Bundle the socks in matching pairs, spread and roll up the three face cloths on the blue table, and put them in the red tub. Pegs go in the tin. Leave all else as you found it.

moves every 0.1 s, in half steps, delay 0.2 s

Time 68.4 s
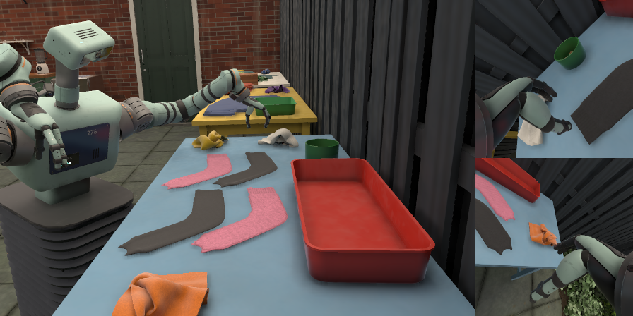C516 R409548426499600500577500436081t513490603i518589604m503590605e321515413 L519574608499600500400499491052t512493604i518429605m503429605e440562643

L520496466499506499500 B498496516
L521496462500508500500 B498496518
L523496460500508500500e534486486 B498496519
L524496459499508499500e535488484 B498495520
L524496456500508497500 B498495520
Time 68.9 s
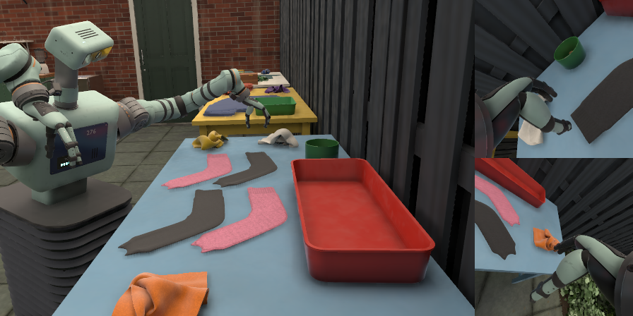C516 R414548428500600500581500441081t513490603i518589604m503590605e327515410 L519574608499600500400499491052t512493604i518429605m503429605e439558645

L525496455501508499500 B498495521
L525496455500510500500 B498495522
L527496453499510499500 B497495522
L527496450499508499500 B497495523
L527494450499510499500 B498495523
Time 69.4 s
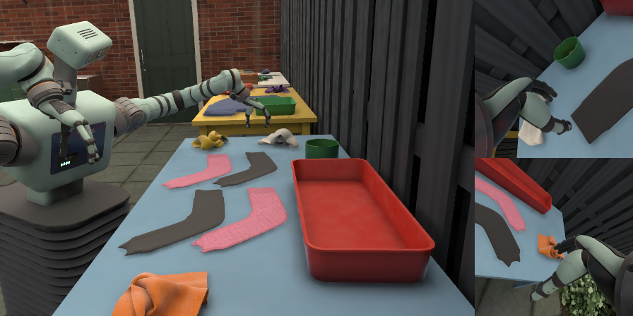C516 R421549433499600500586500448081t513490603i518589604m503590605e337515406 L519574608499600500400499491052t512493604i518429605m503429605e436551646

L528496449499510499500 B498494523
L530496448499510499500 B497494524
L528494446499510499500 B497495525
L528494449499510499500 B497495524
L530498450499510499500 B497494524
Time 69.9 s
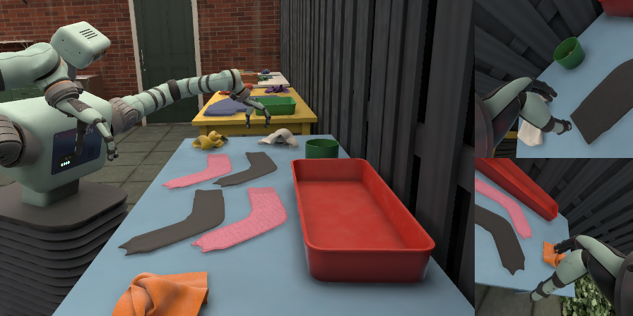C516 R427549437499600500590500456081t513490603i518589604m503590605e345515404 L519574608499600500400499491052t512493604i518429605m503429605e433541645

L530496450500510500500 B498494525
L528494449500510500500 B498494524
L530496448499510499500 B497494524
L528496449499510499500 B497495524
L525496452499510499500 B498495523
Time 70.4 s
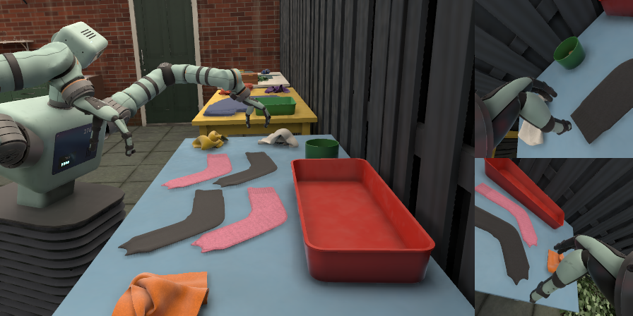C516 R434549443500600500593500464081t513490603i518589604m503590605e355515402 L519574608498600500400498491052t512493604i518429605m503429605e429524639

L527498450499508499500 B498495523
L530496450500508497500 B497495522
L527496453500510497500 B497495521
L522496455499510499500 B498495521
L523496458500508500500 B498495521
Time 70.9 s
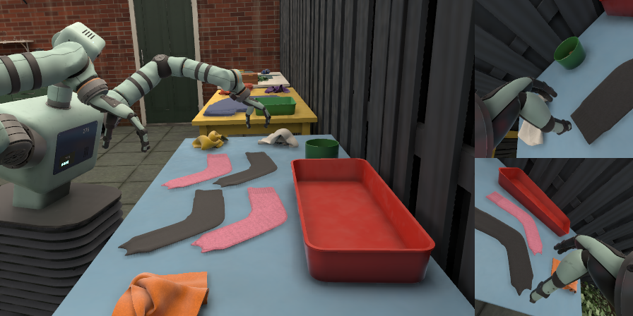C516 R439549449500600500596500473081t513490603i518589604m503590605e364515401 L519574608499600500400499490052t512493604i518429605m503429605e427515631

L525496458500508500500 B498495520
L523498460499508499500 B498496519
L520498463499506499500 B498496518
L518496465501506499500 B498496516
L517496466501506499500 B498496515
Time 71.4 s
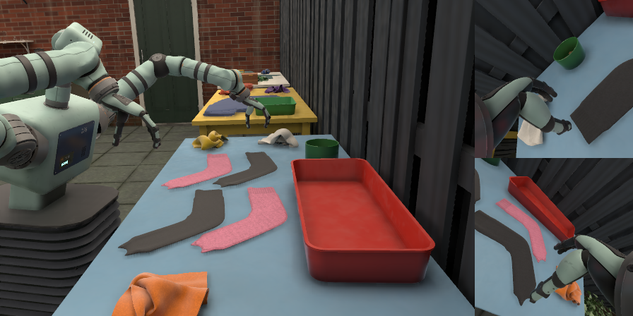C516 R444549454500600500598500480081t513490603i518589604m503590605e373515401 L519574608499600500400499491052t512493604i518429605m503429605e425514625

L517496469499506499500 B499497515
L515496470499506499500e525516480 B499497514
L515498473500506500500e524524487 B498497512
L511498477500504500500e518528496 B498497511
L508496480500504497500e516526499 B499498510
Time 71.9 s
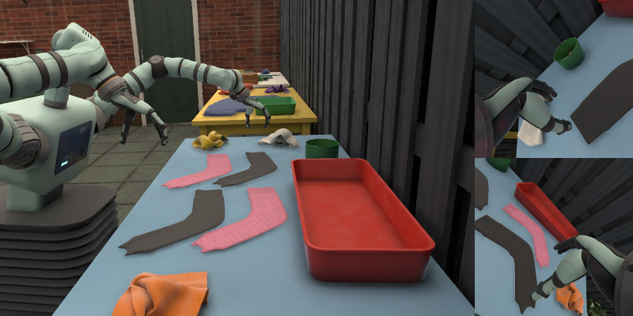C516 R447549459500600500599500486081t513490603i518589604m503590605e379515402 L519574608499600500400499491052t512493604i518429605m503429605e424516622

L508496483e514528500 B499498509
L508498486500502500500e516530499 B499498507
L506498489e514526497 B500499506
L503496492500502500500e511520497 B500499505
L500498494e510518499 B500499503
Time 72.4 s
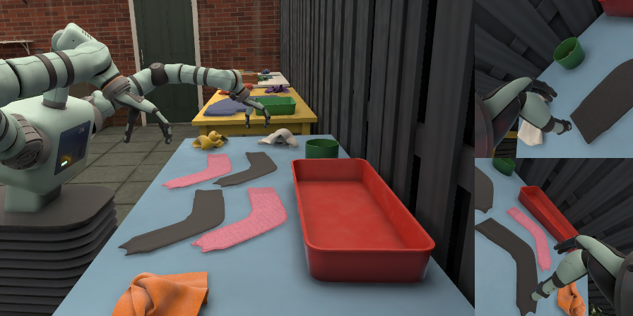C516 R448548461500600500599500489081t513490603i518589604m503590605e383515402 L519574608499600500400499490052t512493604i518429605m503429605e424523624

L499494496e507512499 B500500502
hold
hold
hold
hold
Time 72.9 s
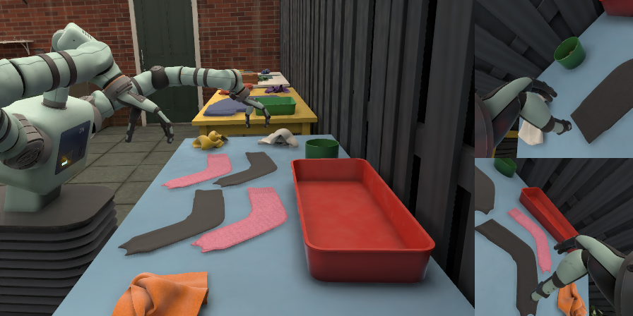C516 R449548462500600500600500490081t513490603i518589604m503590605e384515402 L519574608499600500400499490052t512493604i518429605m503429605e424526626

hold
R497498506503500500500
R499500518508498503500
R499502533516498507500
R499504547524498513500
R497506562531496517500
R495504576540498520500
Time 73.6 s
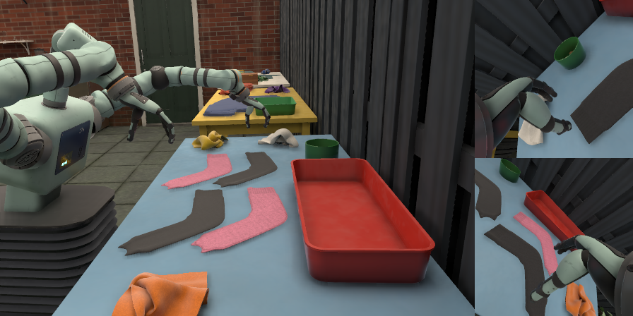C516 R449549468496600508600505491081t513490603i518589604m503590605e386515403 L519574608499600500400499490052t512493604i518429605m503429605e424526625

R490500592548500525500e540494520
R489492605555504532500e545496522
R486482616564508541500e551500525
R488470623572514549500e557508528
R492454624577520559500e559514531
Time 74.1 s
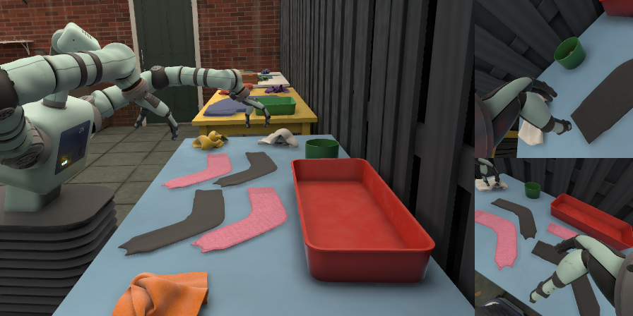C516 R447549494473583549595532498081t513490603i518589604m503590605e396513408 L519574608499600500400499490052t512493604i518429605m503429605e424526625

R502440623581526569500e564520535
R517428616584532580500e568532537
R537418602584538592500e568538539
R562420585582544604500e568548542
R588432565580548616500e565556542
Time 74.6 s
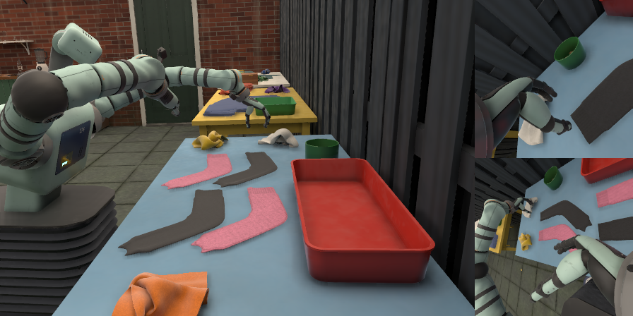C516 R450529532465493594552582525081t513490603i518589604m503590605e416518420 L519574608499600500400499490052t512493604i518429605m503429605e424526626

R610456542575550626500e561564544
R626488521571552633500e552566541
R632522504568552638500
R624554491563550641500
R609578481558550643500e530558535
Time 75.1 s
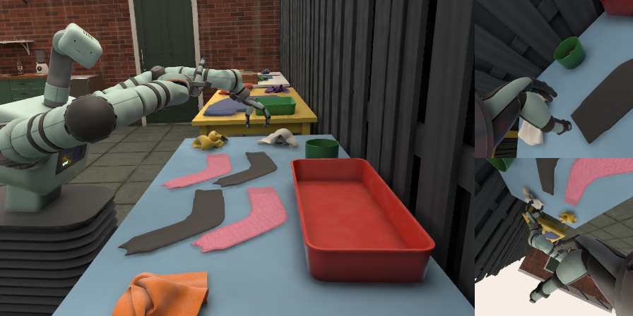C516 R480519542546443568482569570081t513490603i518589604m503590605e429529429 L519574608499600500400499490052t512493604i518429605m503429605e424526626

R586592479556550643500e527554538
R561596479553552640500e523544540
R532586482548556633500e520532542
R507568487543556619500e517522545
R490550493534552602500e516514547
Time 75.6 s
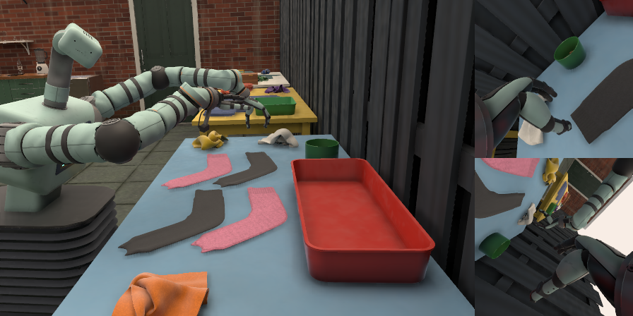C516 R506545536594531517487487598081t513490603i518589604m503590605e437543439 L519574608499600500400499490052t512493604i518429605m503429605e424526626

R479534496526548588500e513510544
R470522496519544575500e511508542
R466514497513540564500e509506540
R467510499510534552500e507506535
R467508499507528544500e506506531
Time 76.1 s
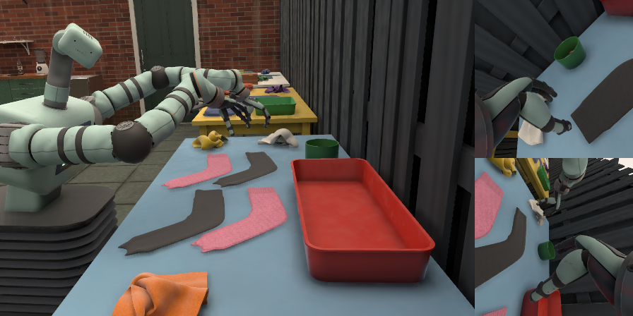C516 R501559534540592501551477583081t513490603i518589604m503590605e440547451 L519574608499600500400499490052t512493604i518429605m503429605e424526626

R472504497503522537500e504504527
R477500497501518530500e504504524
R482500499501514521500e503504520
R486498500500508514500e500502514
R490496499499504507500e501502513
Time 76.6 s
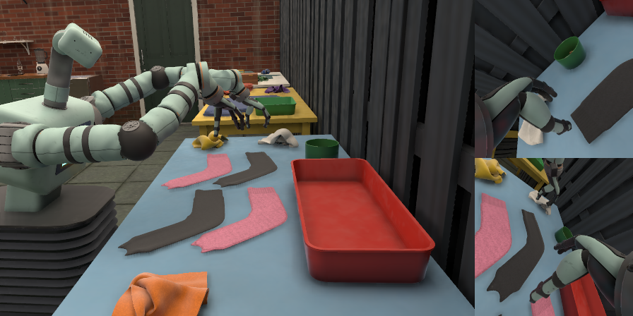C516 R492561534505600500573496568081t513490603i518589604m503590605e442548458 L519574608499600500400499490052t512493604i518429605m503429605e424526626

Re501504504
hold
hold
hold
hold
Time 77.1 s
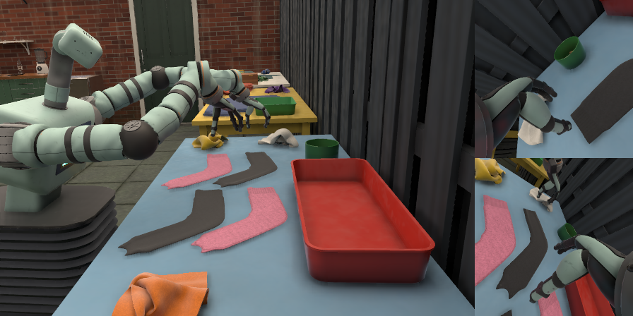C516 R491561534500600500575500566081t513490603i518589604m503590605e442548459 L519574608499600500400499490052t512493604i518429605m503429605e424526626

R497496497
R497496494
hold
hold
hold
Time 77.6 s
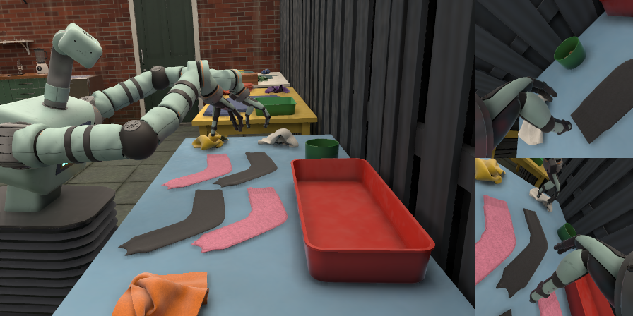C516 R491561534500600500575500566081t513490603i518589604m503590605e442548459 L519574608499600500400499490052t512493604i518429605m503429605e424526626

L496494499
L493486504501500499500
L490472513503500497500
L485456521506498494500e489482506
L479444530507498493500e482474510
L473436538507498493500e475472514
L465430547507496493500e466472520
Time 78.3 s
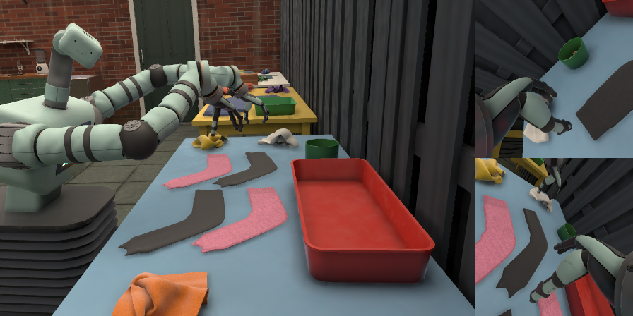C516 R491561534500600500575500566081t513490603i518589604m503590605e442548459 L518569612502600502401502490052t512493604i518429605m503429605e421523628

L456430552504494493500e458472526
L448432558503494492500e448476533
L441438560501494493500e444486537
L435450557499496496500e442496538
L432468551494498497500e442506541
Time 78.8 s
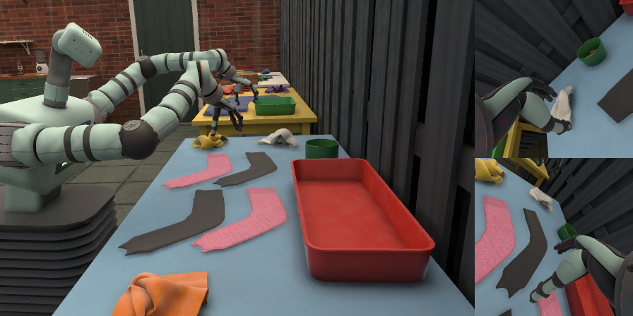C516 R491561534500600500575500566081t513490603i518589604m503590605e442548459 L506549627510599507402511485052t512493604i518429605m503429605e404515639

L434486538489500497500e444520543
L438504523487502499500e452534543
L445520507484506501500e463550540
L459532504482506501500e476560535
L479544518482500501500e493572530
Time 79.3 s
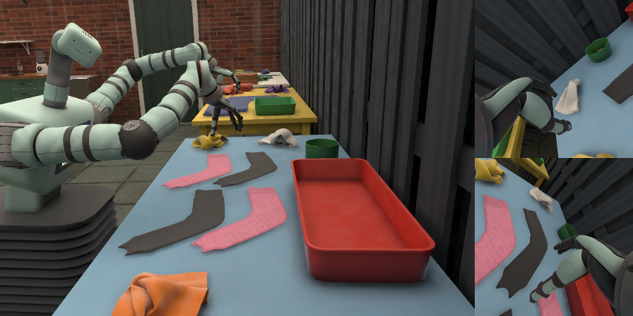C516 R491561534500600500575500566081t513490603i518589604m503590605e442548459 L491545638514599500402514484052t512493604i518429605m503429605e391521650

L499552535483492503500e514580523
L517562534486488506500e534580511
L531568517489488509500e551574500
L545566489493492510500e571572486
L555558462499498510500e583568473
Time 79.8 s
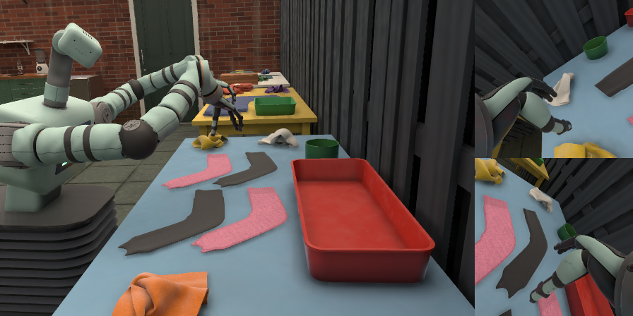C516 R491561534500600500575500566081t513490603i518589604m503590605e442548459 L489561644512598483403508478052t512493604i518429605m503429605e394546657

L561546439501502510500e589552462
L561532422506504508500e589534453
L556516415510508504500e585522449
L551502412513510501500e576510446
L542492415513508501500e571498446
